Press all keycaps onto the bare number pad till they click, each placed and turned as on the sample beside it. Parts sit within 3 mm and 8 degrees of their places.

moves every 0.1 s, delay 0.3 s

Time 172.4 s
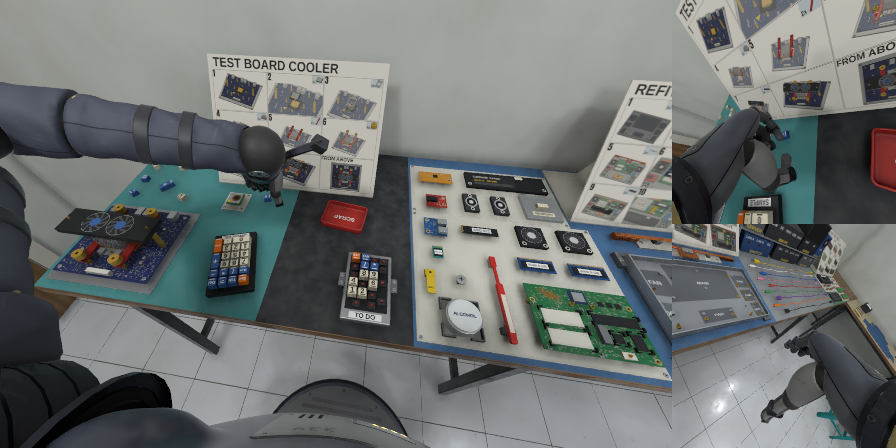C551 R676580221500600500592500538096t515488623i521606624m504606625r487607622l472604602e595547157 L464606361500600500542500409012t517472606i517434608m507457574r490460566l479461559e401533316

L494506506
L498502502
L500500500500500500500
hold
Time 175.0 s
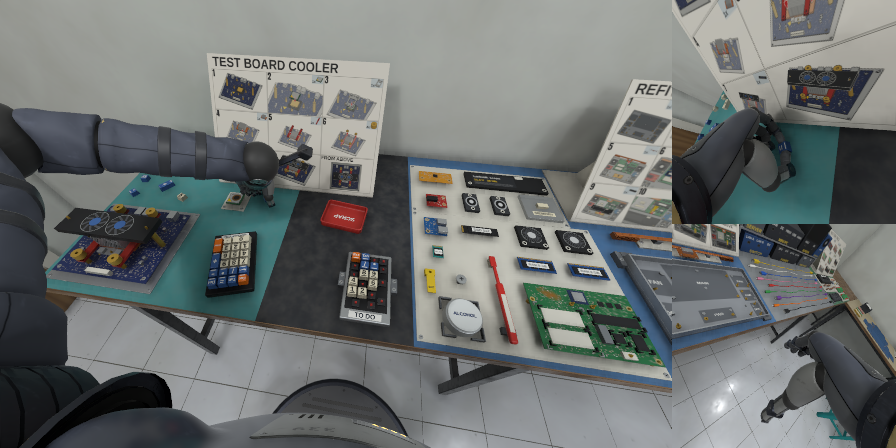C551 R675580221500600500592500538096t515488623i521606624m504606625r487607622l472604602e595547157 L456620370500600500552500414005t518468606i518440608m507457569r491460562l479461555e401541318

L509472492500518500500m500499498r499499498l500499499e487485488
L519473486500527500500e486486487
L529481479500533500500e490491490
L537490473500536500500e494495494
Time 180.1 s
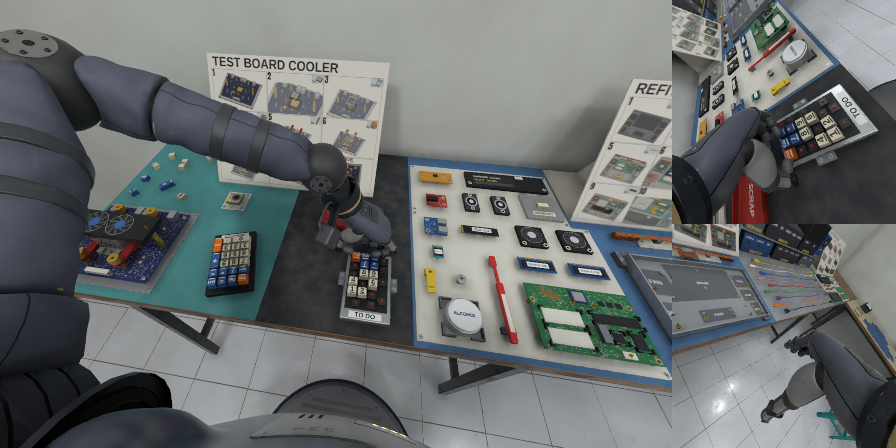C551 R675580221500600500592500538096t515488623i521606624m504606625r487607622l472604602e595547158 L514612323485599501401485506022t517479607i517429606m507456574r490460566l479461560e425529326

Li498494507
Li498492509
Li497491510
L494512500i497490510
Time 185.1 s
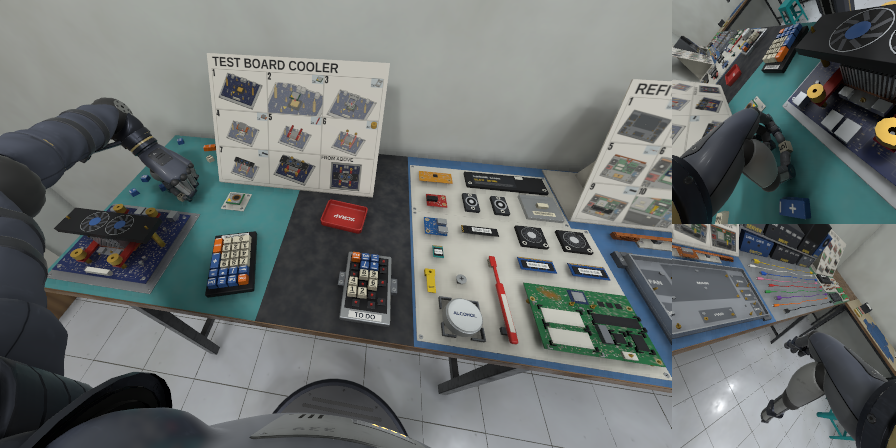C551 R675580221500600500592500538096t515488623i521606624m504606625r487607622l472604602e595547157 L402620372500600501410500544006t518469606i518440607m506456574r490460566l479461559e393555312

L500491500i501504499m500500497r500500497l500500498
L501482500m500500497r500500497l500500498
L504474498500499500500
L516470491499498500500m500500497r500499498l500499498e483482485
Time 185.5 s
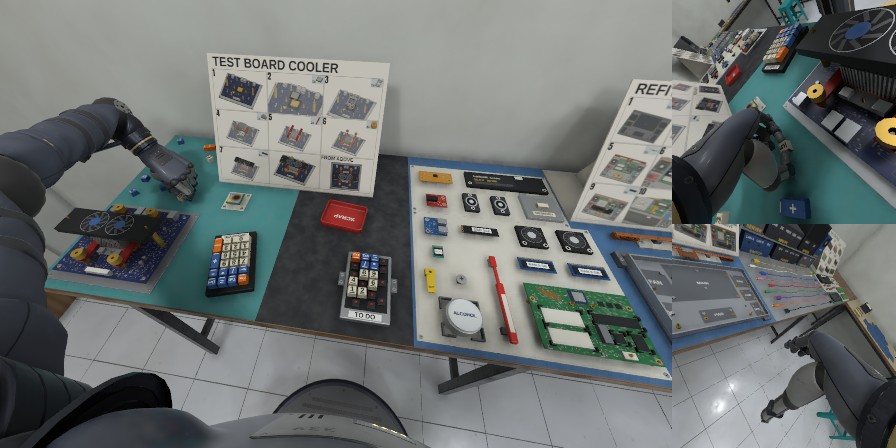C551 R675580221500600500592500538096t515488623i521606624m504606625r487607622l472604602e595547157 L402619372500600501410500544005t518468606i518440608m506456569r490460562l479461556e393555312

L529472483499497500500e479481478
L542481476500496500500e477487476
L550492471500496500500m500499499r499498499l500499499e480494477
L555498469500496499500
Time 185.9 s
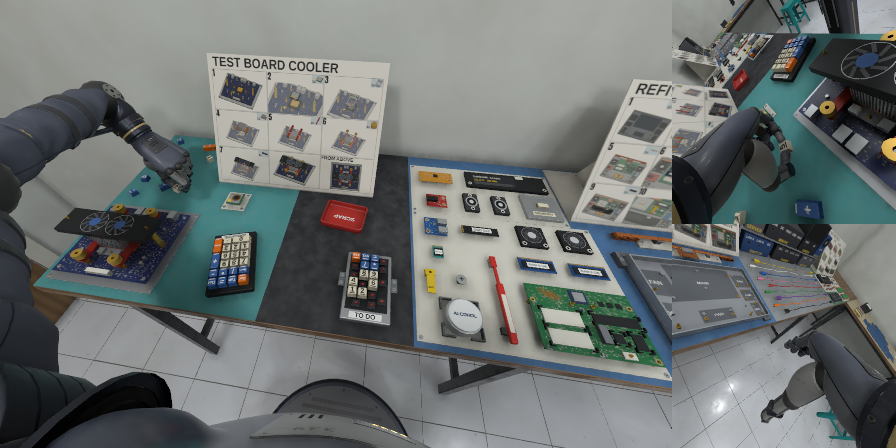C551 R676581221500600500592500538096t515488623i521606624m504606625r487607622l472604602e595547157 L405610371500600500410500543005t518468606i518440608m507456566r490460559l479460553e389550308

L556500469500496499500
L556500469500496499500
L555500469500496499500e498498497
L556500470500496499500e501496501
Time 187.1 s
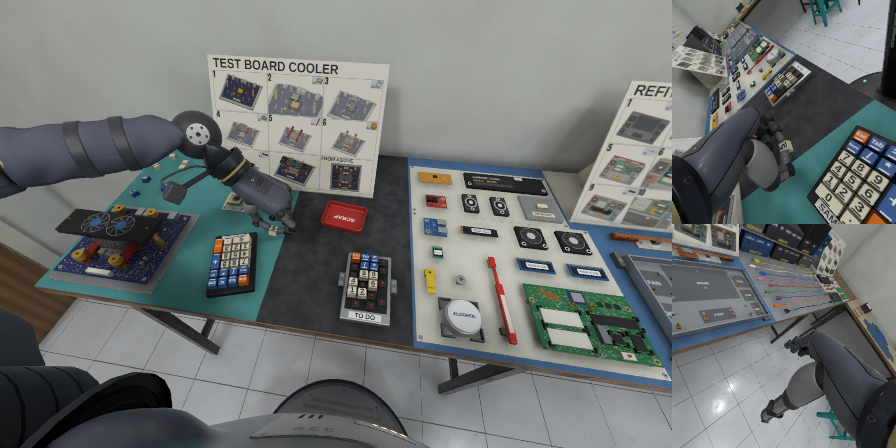C551 R676581221500600500592500538096t515488623i521606624m504606625r487607622l472604602e595547157 L473605332499600500404499527005t518468606i518440608m507455564r490458557l478459552e384543303

L551504471500496500500
L544507475500496500500
L536510480500497499500
L525511487500497499500e529495513
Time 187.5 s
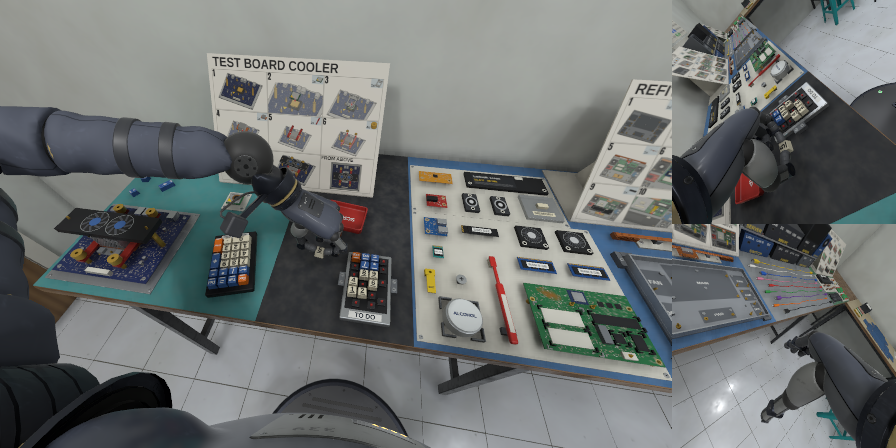C551 R675580221500600500592500538096t515488623i521606624m504606625r487607622l472604602e595547157 L496605319500600500402500521005t518468606i518440608m507455564r490458557l478459552e398538315

L516510491
L508506496
hold
Lt501497499i501505497
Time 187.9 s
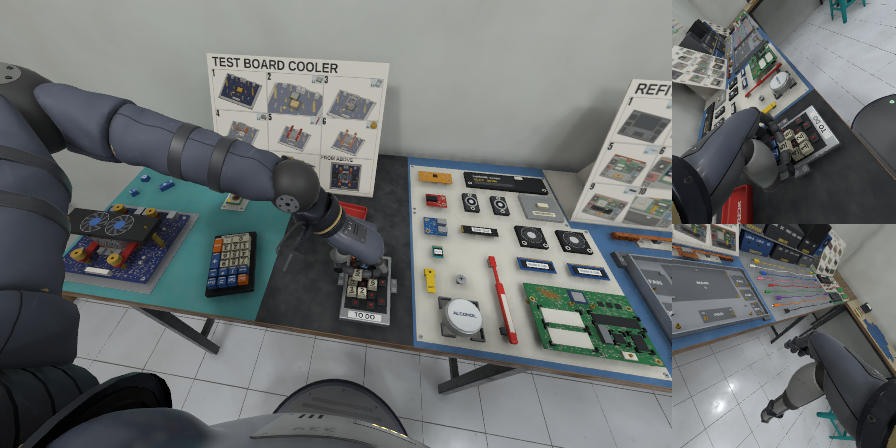C551 R675580221500600500592500538096t515488623i521606624m504606625r487607622l472604602e595547157 L512609310499600500401499517005t518468606i518440608m507455564r490458557l478459552e414534324

hold
hold
L499501500500498500500
L499503501500496500500
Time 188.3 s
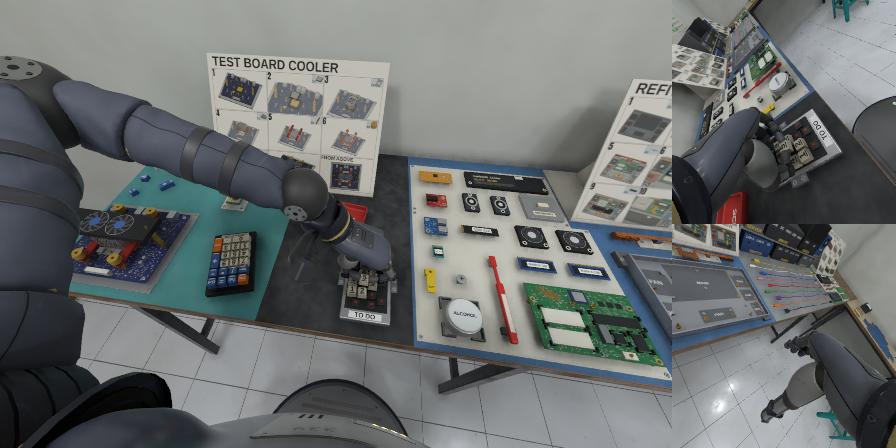C551 R675580221500600500592500538096t515488623i521606624m504606625r487607622l472604602e595547157 L514610309500600500401500516005t518468606i519440608m507455564r490458557l478459552e417534325

L499505501
L499506501
L500504500
L500502500t500497499i500503499
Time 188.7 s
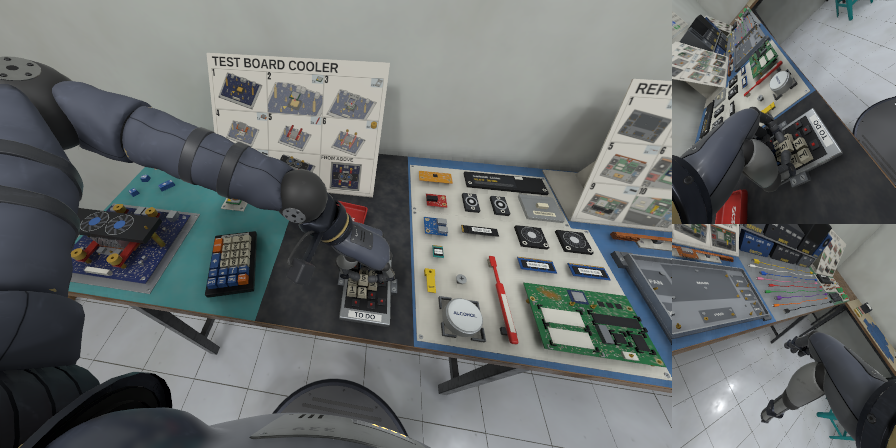C551 R675580221500600500592500538096t515488623i521606624m504606625r487607622l472604602e595547157 L514611309500600500401500513005t518468607i519440608m507455564r490458557l478459552e417535325

Lt500499500i500501500
Lt500501500i500499500
L500497500t500503500i500498500
L498494500500500501500t500504501i500496500
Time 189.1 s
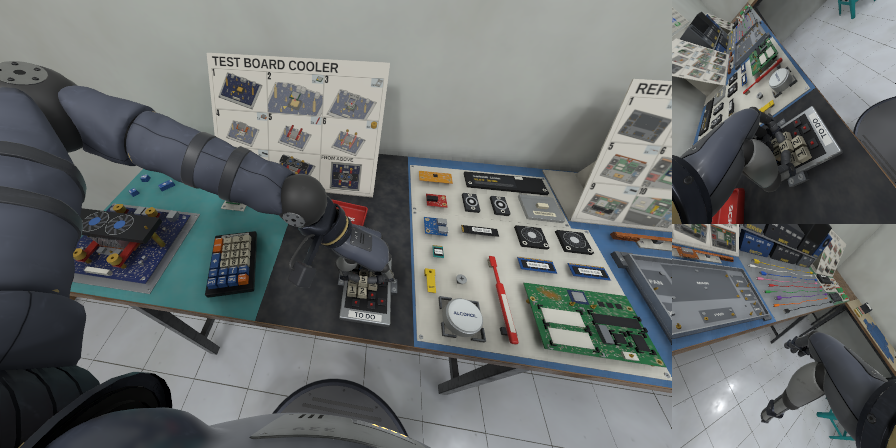C551 R675580221500600500592500538096t515488623i521606624m504606625r487607622l472604602e595547157 L514613309500600500401500512005t518468607i519440608m507455564r490458557l478459552e417536325

L487492502501500508500t500505500i500495500
L477493503502500515500t499510501i499489500m500501505r500501504l500500502
L482495502501500512500t498508500m500501507l500500503
Lt498505499i498494499m500501507l500501504
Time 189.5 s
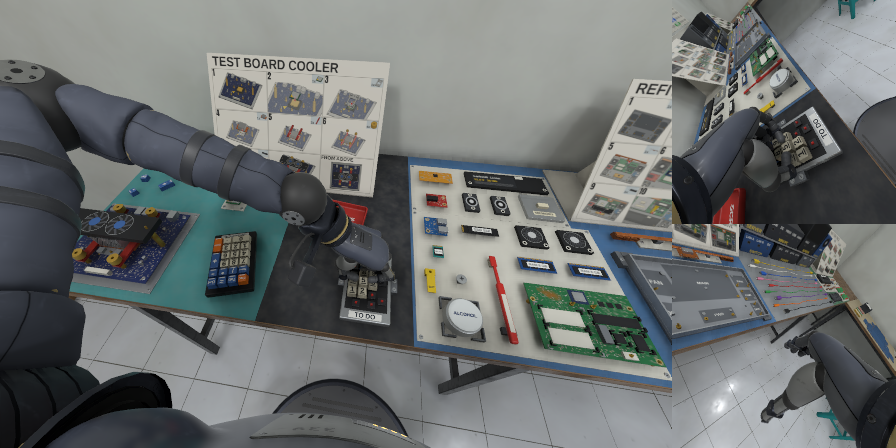C551 R675580221500600500592500538096t515488623i521606624m504606625r487607622l472604602e595547157 L514611309499600500401499512009t518471607i519438608m507455564r490458557l478459552e416535325

Lt499501499i499498500m500500505r500500502l501503504
Lm500500503r500500502l501502503
Lm500500502r500500502l501501503
Lr500500502
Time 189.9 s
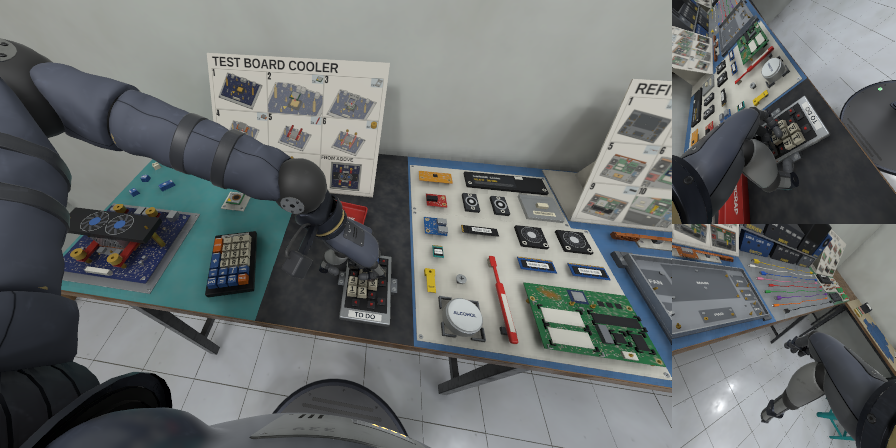C551 R675580221500600500592500538096t515488623i521606624m504606625r487607622l472604602e595547157 L507609310485599502402485512023t517480607i517427608m507457570r490459561l478459555e417530324

Lr500500502
Lr500500502l500500501
L499501500
L499504500r500501501
L500508501
L500511501
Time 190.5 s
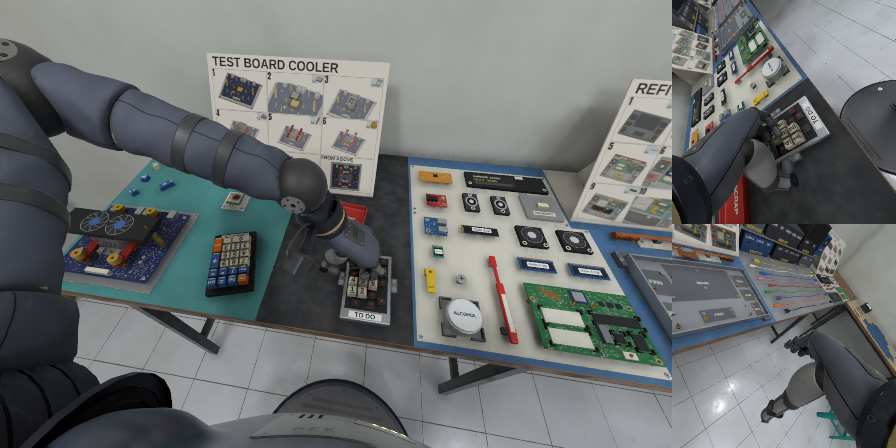C551 R675580221500600500592500538096t515488623i521606624m504606625r487607622l472604602e595547157 L507609310485599502402485512023t517480607i517427608m506457574r490459565l479461559e417530324

L499513500e504503502
L497515500501500501500e504502502
L496517500i499498503e503506503
L495516500i499496505
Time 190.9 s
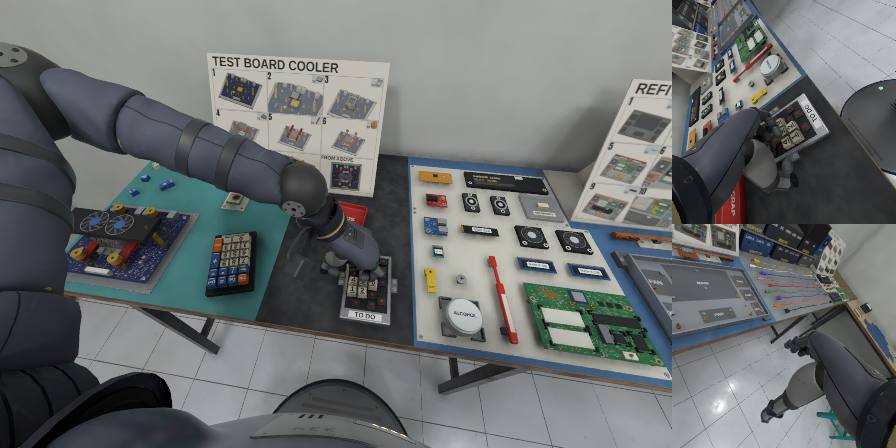C551 R675580221500600500592500538096t515488623i521606624m504606625r487607622l472604602e595547157 L507612311485599502402485512023t517480607i517428607m506457574r490460566l479461560e417531324

Li498495507
L493514500499500504500i498493508
Li498493509
Li497492509
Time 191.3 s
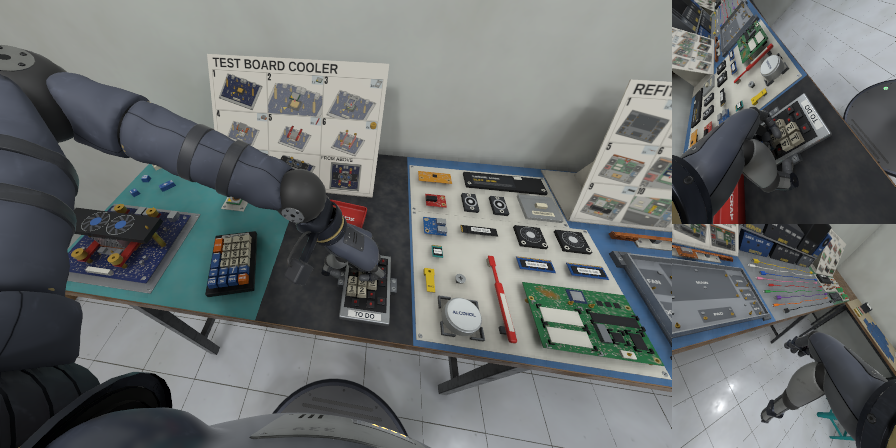C551 R675581221500600500592500538096t515488623i521606624m504606625r487607622l472604602e595547158 L508614311488599503402488512021t516480607i518431603m506457574r490460566l479461560e417532325

L494513500i497491510
L495502500i497490510
L497491501500499503500t501495500i499498507
L502487503500496495500i501504501
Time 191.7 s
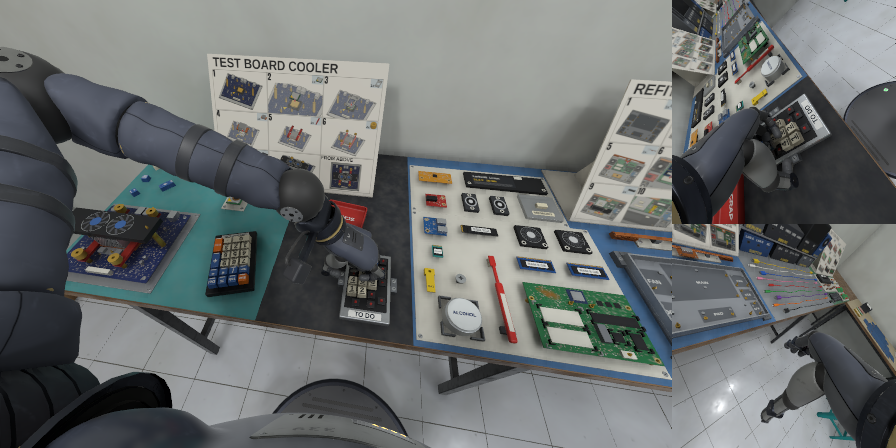C551 R675581221500600500592500538096t515488623i521606624m504606625r487607622l472604602e595547158 L508613311489599502401488512021t516480607i517430604m506457574r490460566l479461560e416532325

L503485506499492487500t501495500i501504497
L488486511499487489500t500497500i501504497
L470489517500481496500i500503499e461498477
L456494524500476500500e456499470
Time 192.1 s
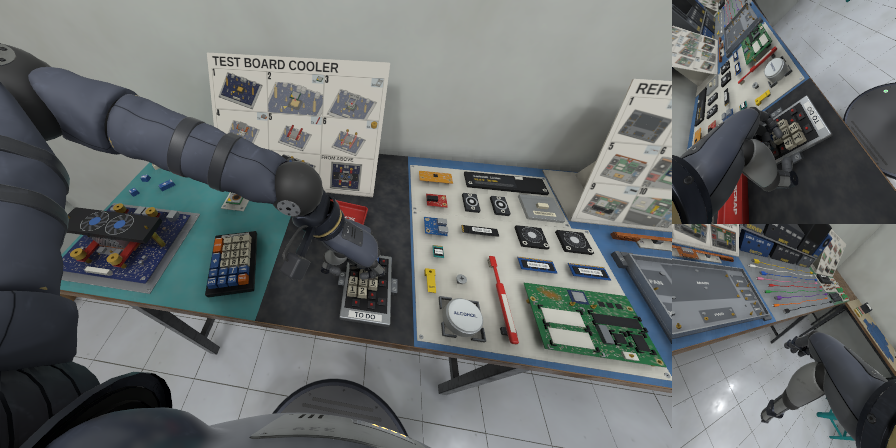C551 R675580221500600500592500538096t515488623i521606624m504606625r487607622l472604602e595547157 L507609311490600502401490509019t517476607i516428611m506457574r490460566l479461560e414531323

L450497528500472501500t500502499i500501499e451505464
L446499530500470500500t500499499i501504499m500500499r500500499l500500499e452511459
L445500530500470500500t500499500i500501500m500500501r500500501l501500500e458513458
L445500530500471501500t500499500i500502500m499500500r500499500e466513460
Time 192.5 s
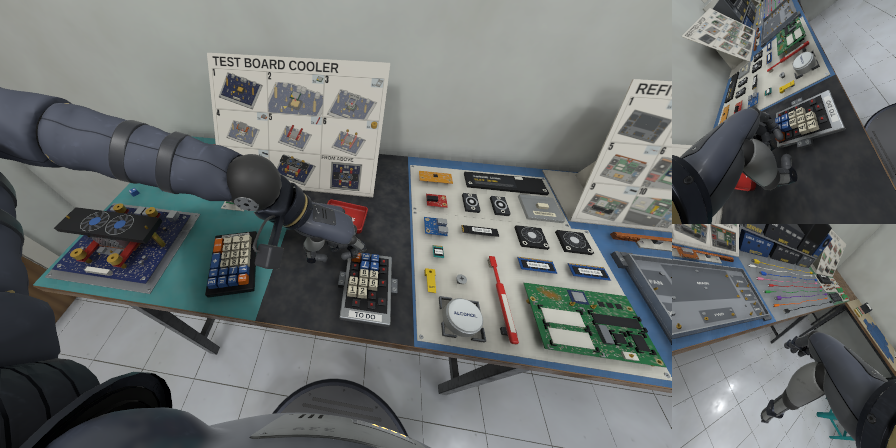C551 R676580221500600500592500538096t515488623i521606624m504606625r487607622l472604602e595547157 L497605318500600500401500483013t517473607i517433608m507457574r490460566l479461560e397532313

L446500530500471501500t500499500i499499500m500500501r500500501e472513462
L446500531500470501500i500499500
L446500531500470501500
L445500530500470501500
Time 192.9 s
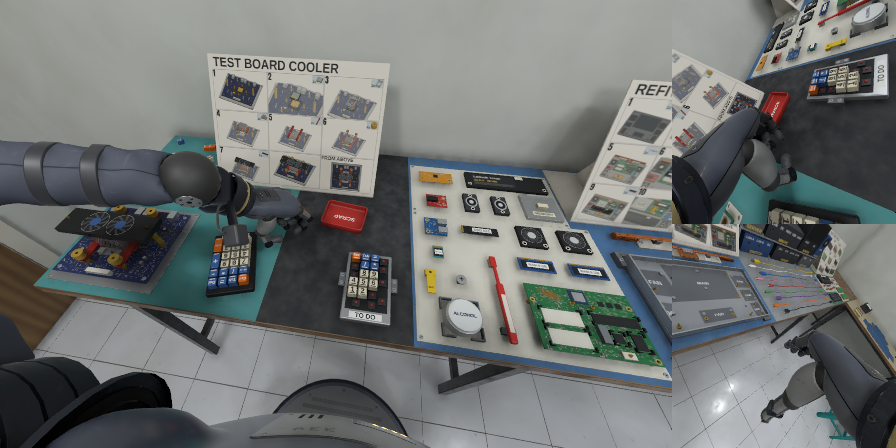C551 R676580221500600500592500538096t515488623i521606624m504606625r487607622l472604602e595547157 L474605331501600500418500442012t517473606i518435608m506457574r490460566l479461560e379538296

L445500531501470501500
L446500531501470501500
L446500531500471501500
L446500530500471501500
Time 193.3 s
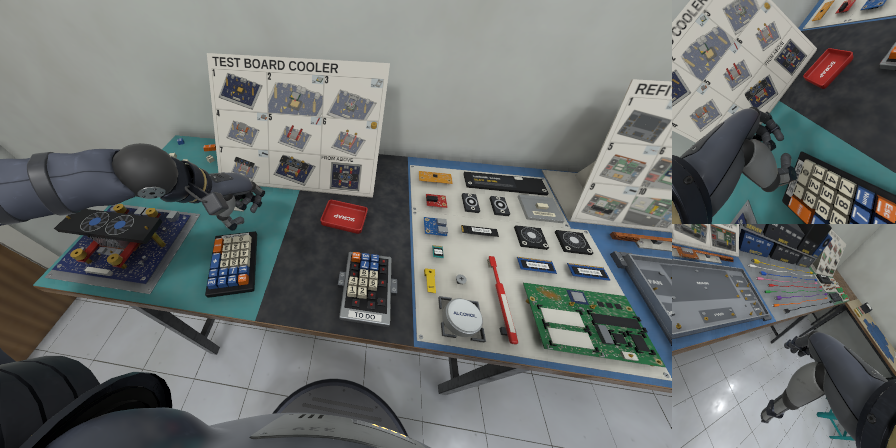C551 R676580221500600500592500538096t515488623i521606624m504606625r487607622l472604602e595547157 L451605344501600499452500413011t517472606i518434608m507457574r490460566l479461560e370544281

L446500530500470501500e501497500
L446500531500470501500
L446499531500471501500
L447501531500471500500
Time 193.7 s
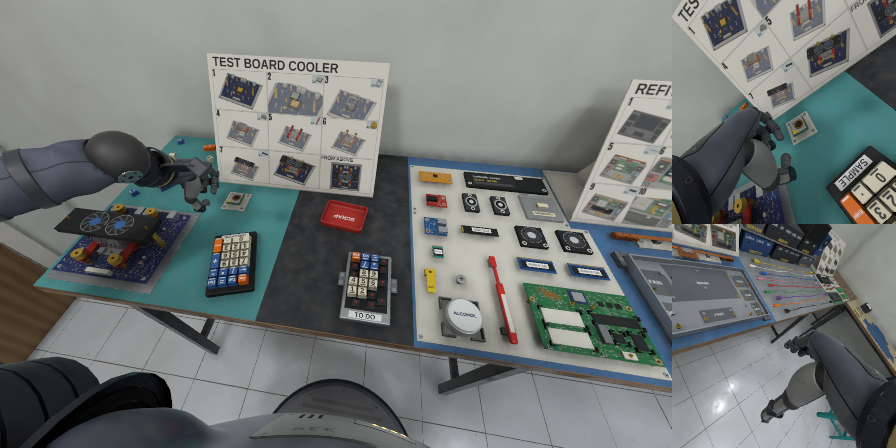C551 R675580221500600500592500538096t515488623i521606624m504606625r487607622l472604602e595547157 L427605357500600500494500400011t517472606i518434608m507457574r490460566l479461560e368546276

L448502530500471501500
L454505527500474501500e509491519
L462508522501478501500
L473508516501484501500
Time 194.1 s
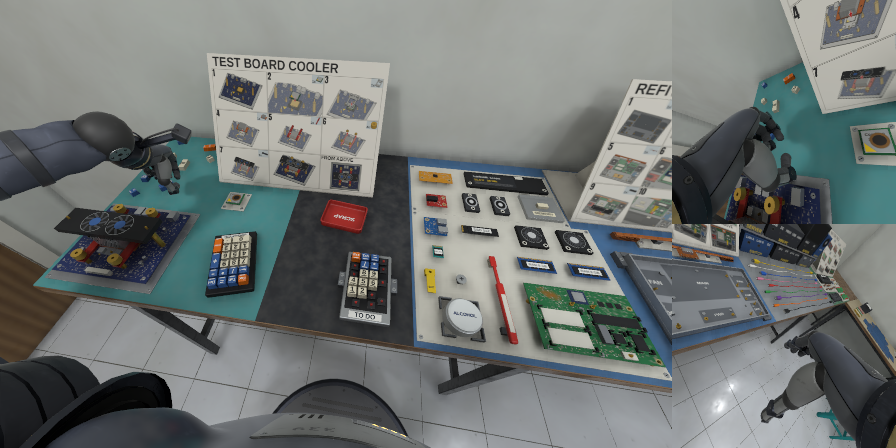C551 R675580221500600500592500538096t515488623i521606624m504606625r487607622l472604602e595547157 L403605370501600499537499407011t517472606i518434608m507457574r490460566l479461560e369545280

L484509510500489501500
L493505505
L498502502
L500500500
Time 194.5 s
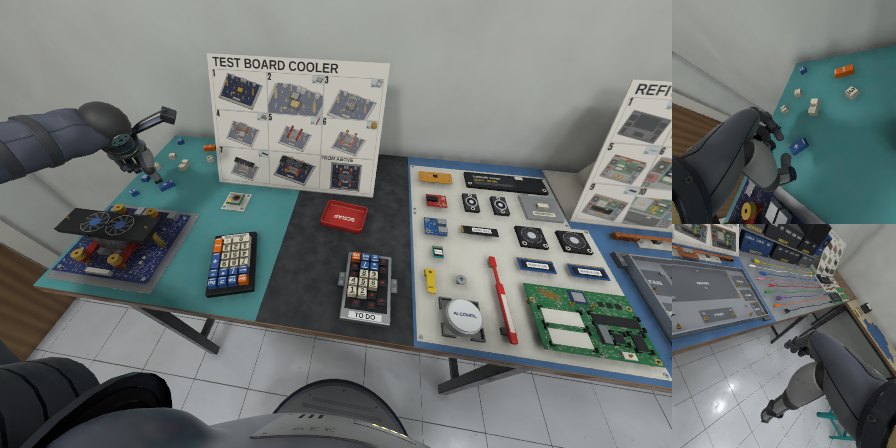C551 R675580221500600500592500538096t515488623i521606624m504606625r487607622l472604602e595547157 L386608380500600500566500424011t517472606i518434608m507457574r490460566l479461560e373542287

L500500500500500500500
L500500500
hold
hold
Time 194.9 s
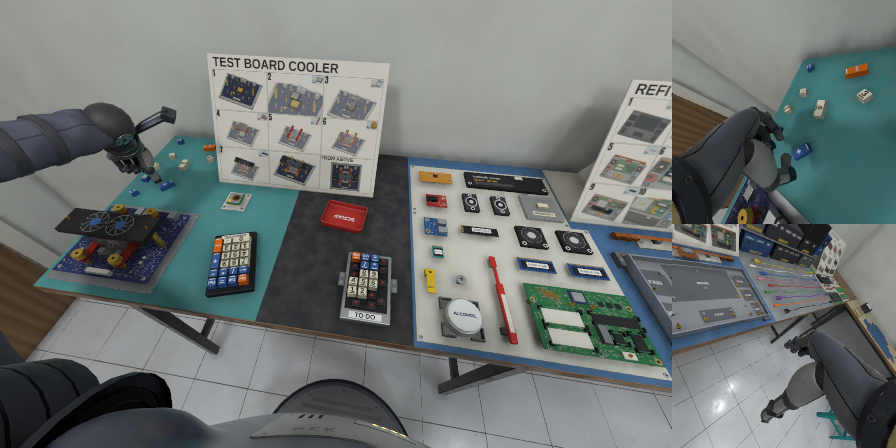C551 R675580221500600500592500538096t515488623i521606624m504606625r487607622l472604602e595547157 L385609381500600500569500428011t517472606i518434608m507457574r490460566l479461560e374543289

L503508501
L504517503
L504522503
L503521503501500500500t500496500i500504500
L501516501i500505500
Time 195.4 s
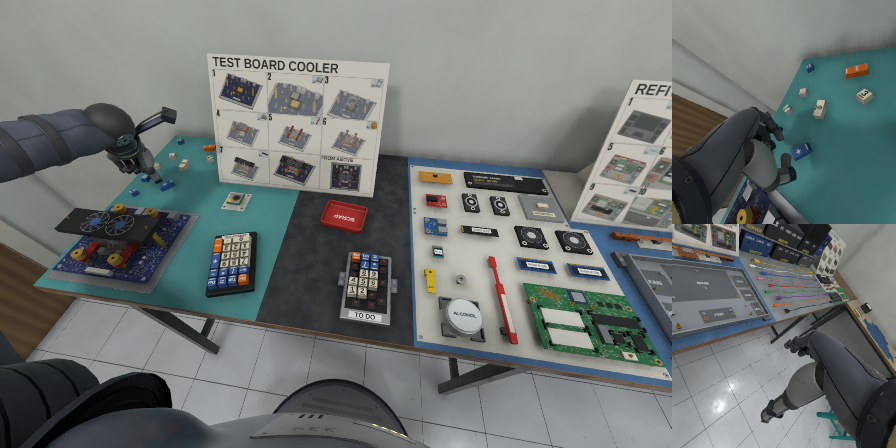C551 R675580221500600500592500538096t515488623i521606624m504606625r487607622l472604602e595547157 L385611381500600500569500428011t517472606i518434608m507457574r490460566l479461560e374543290

L500510500t500496500
L500504500i501505500
Li501505500
Lt500502500i500501499
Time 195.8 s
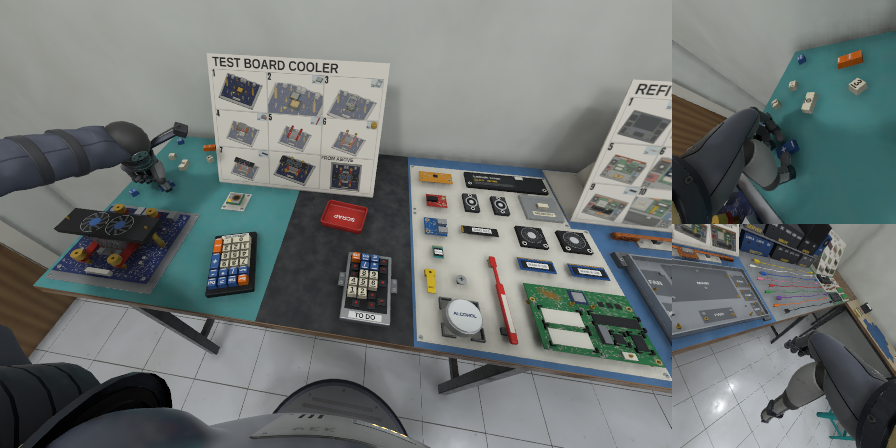C551 R675580221500600500592500538096t515488623i521606624m504606625r487607622l472604602e595547157 L386619382500600500569500428007t517469606i518437608m507457574r490460566l479461560e376545292

Lt501499499i500502498m500500498r500500498l500499498
Lt501497498m500500497r500500497l500500497
Lt501496499i501503499m500500497r500500497
Li501504499m500500497r500500497l500500497
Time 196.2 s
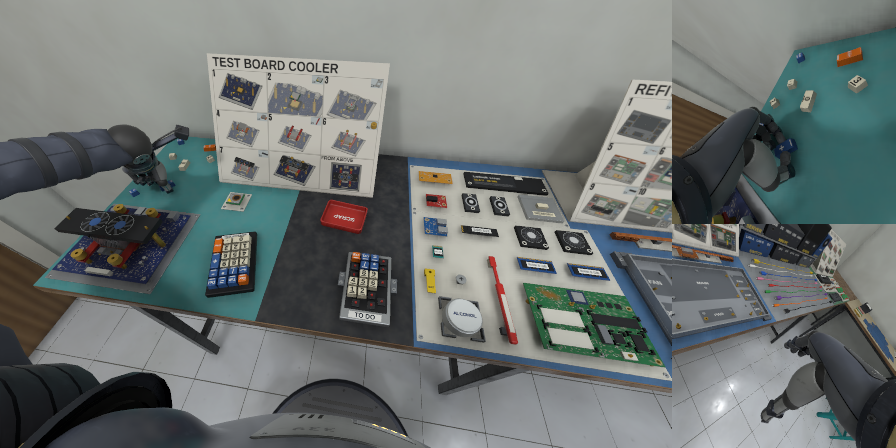C551 R675581221500600500592500538096t515488623i521606624m504606625r487607622l472604602e595547157 L386620382500600500569500428005t517469606i518440608m507457574r490460566l479461560e376545293

L500497500m500500497r500500497
L500491500m500500497r500500497l501499498
L501482500500503500500m500500497r500500497l501499498
L505474498500507500500
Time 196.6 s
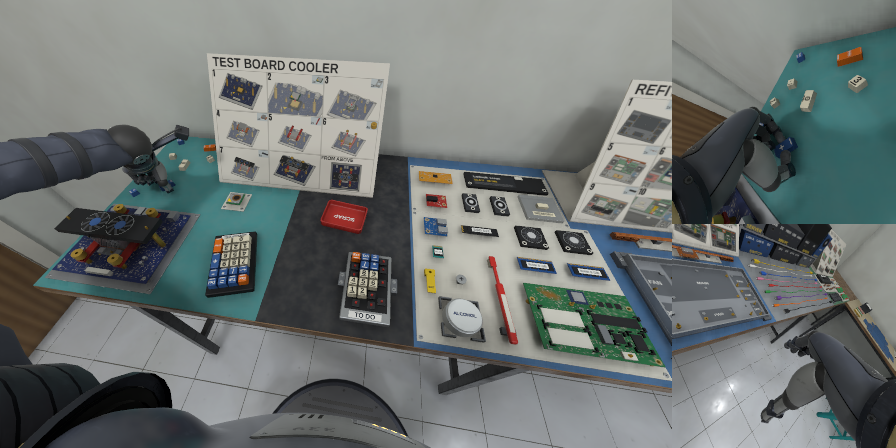C551 R675581221500600500592500538096t515488623i521606624m504606625r487607622l472604602e595547157 L386620382500600500569500428005t518468606i519440608m507457571r490460563l479461556e376545293

L516470491500514500500m500500497r500499498l500499498
L529471484500520500500
L542481478500524500500
L551492474499527500500m500499499r500499499
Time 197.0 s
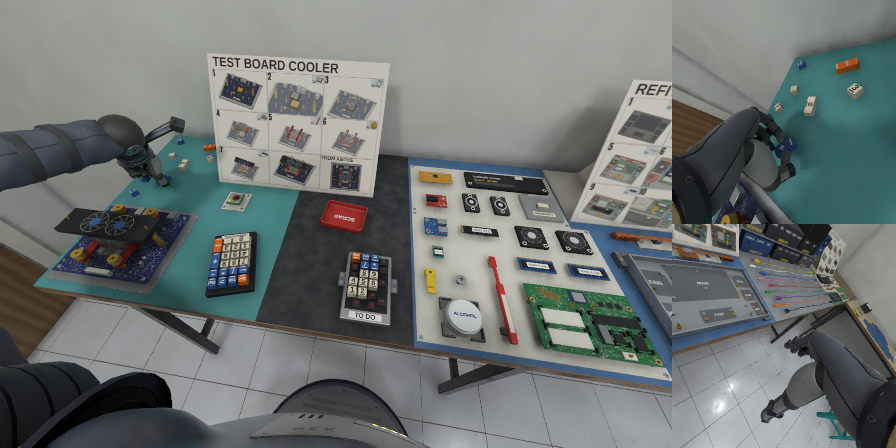C551 R676580221500600500592500538096t515488623i521606624m504606625r487607622l472604602e595547157 L387613382500600500566500424005t518468607i519440608m507457567r490460559l479460554e374544290

L555498472499528500500
L557500471500528499500
L557501471500528499500e499500496
L556501471499527499500e501495501
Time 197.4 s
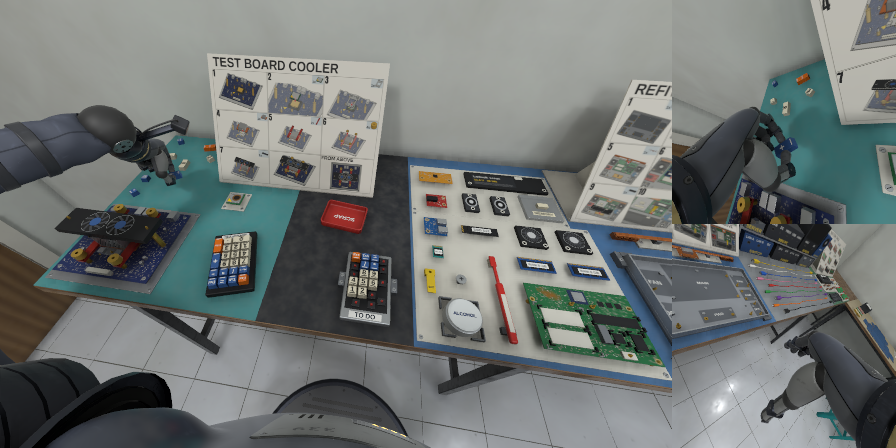C551 R676580221500600500592500538096t515488623i521606624m504606625r487607622l472604602e595547157 L404605373499600500536501407005t518468607i519440608m507456565r490459558l479459552e370545282

L556500471499527499500
L556500471500528499500
L556501471500528500500
L556501472499528500500
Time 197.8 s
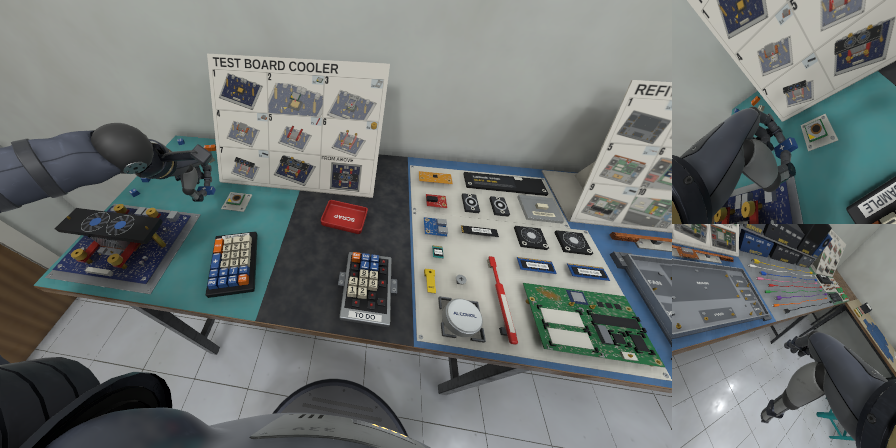C551 R676580221500600500592500538096t515488623i521606624m504606625r487607622l472604602e595547157 L428605361500600500496500400005t518468607i519440608m507456564r490458558l479459552e369545280

L557500472499528499500
L557500471500528499500e517489528
L556500471500527499500e522486532
L555500472499527499500
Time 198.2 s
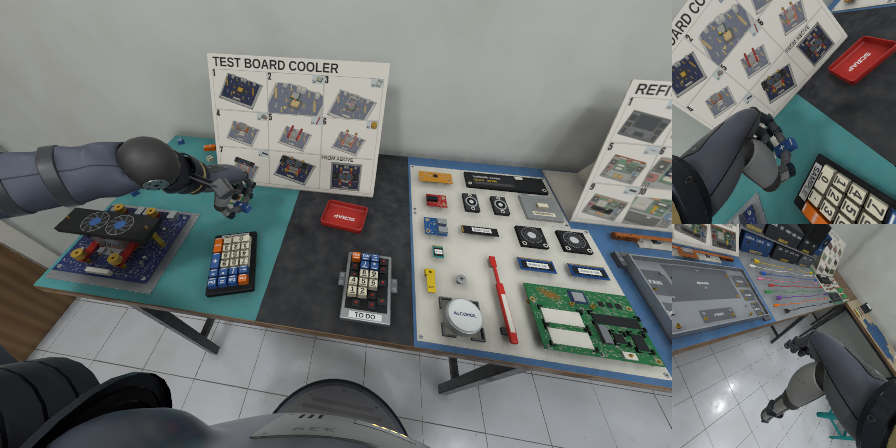C551 R676580221500600500592500538096t515488623i521606624m504606625r487607622l472604602e595547157 L452605348499600500456500410005t518468607i519440608m507456564r490458558l479459552e372543286

L556501471499528500500
L556500472500528500500e538489538
L556500472500527499500e543488537
L555500472500527499500e548490535
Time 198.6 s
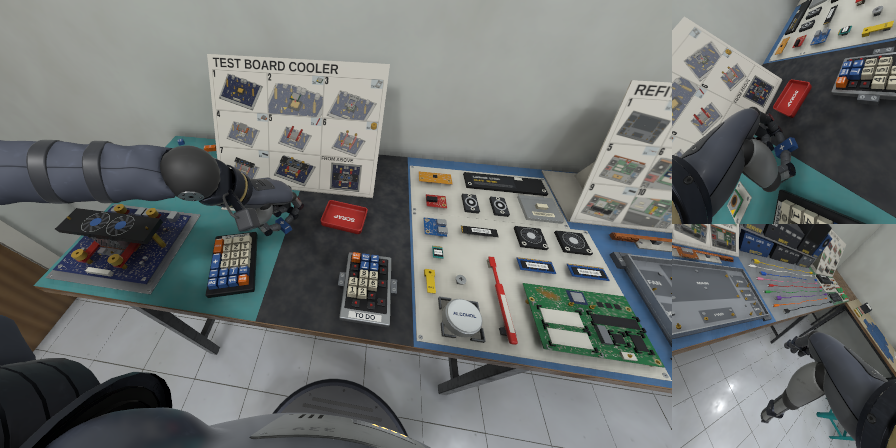C551 R676581221500600500592500538096t515488623i521606624m504606625r487607622l472604602e595547157 L476605335500600500423500436005t518468607i519440608m507456564r490458558l479459552e382538300

L555501472500527499500e553494533
L552504473499526499500e553498529
L545508477499522500500e548502523
L536510482500518499500e540507517
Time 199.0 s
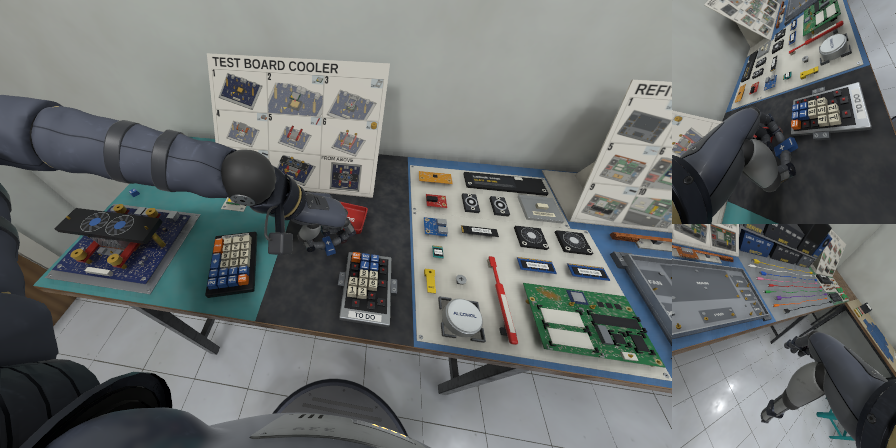C551 R675581221500600500592500538096t515488623i521606624m504606625r487607622l472604602e595547157 L500605323500600500404500473005t518468607i519440608m507456564r490458558l479459552e400533316

L525511487500514499500e529508511
L516509492500509499500
L507506496500505500500
hold
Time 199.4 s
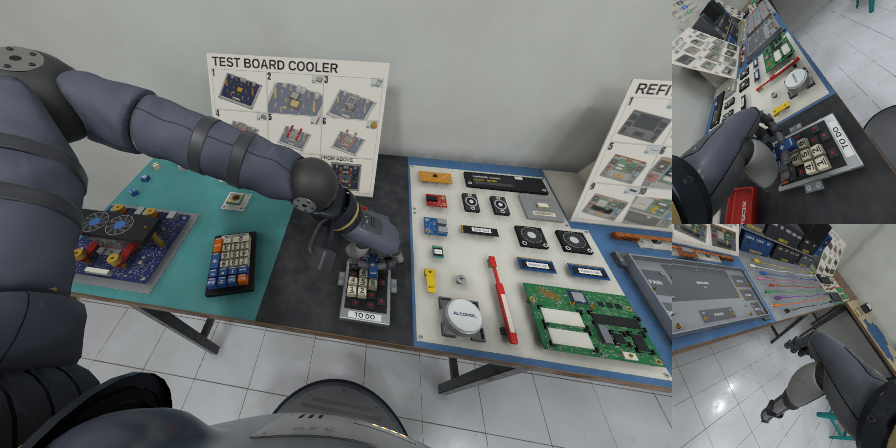C551 R675581221500600500592500538096t515488623i521606624m504606625r487607622l472604602e595547157 L520608312499600500400499506005t518468607i519440608m507456564r490458558l479459552e421533326

hold
hold
L500500500
hold
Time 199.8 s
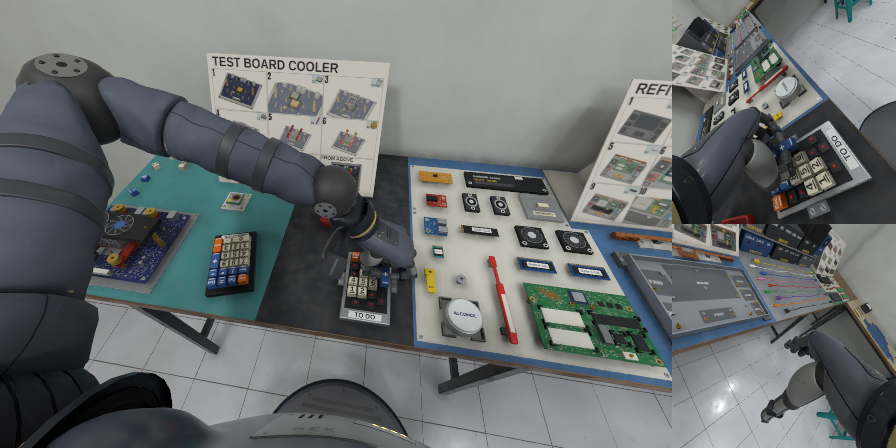C551 R675580221500600500592500538096t515488623i521606624m504606625r487607622l472604602e595547157 L524610310500600500401500516005t518468607i519440608m507456564r490458558l479459552e427535328

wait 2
L499502499t499497498r499499499
L499504499500501499500
L499505499500502499500
L499505500
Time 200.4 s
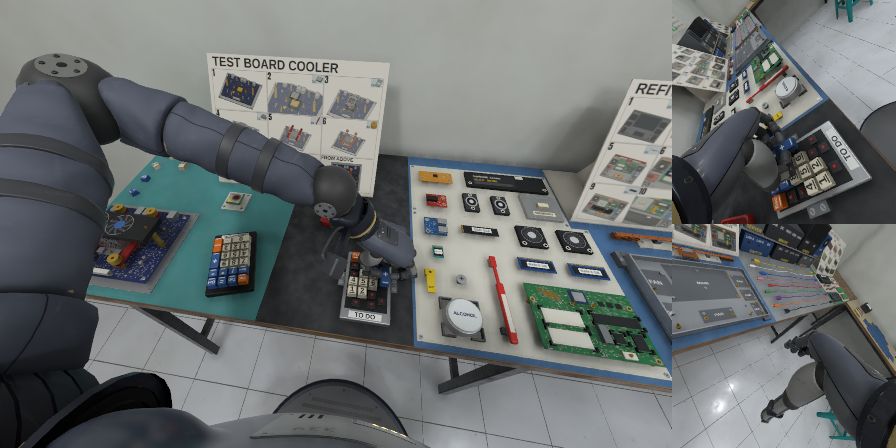C551 R675580221500600500592500538096t515488623i521606624m504606625r487607622l472604602e595547157 L524610310500600500401500516005t518468607i519440608m507456564r490458558l479459552e427535328

L500504500
L500502500
L500501500t500499499i500501499
Lt500501500i500499500
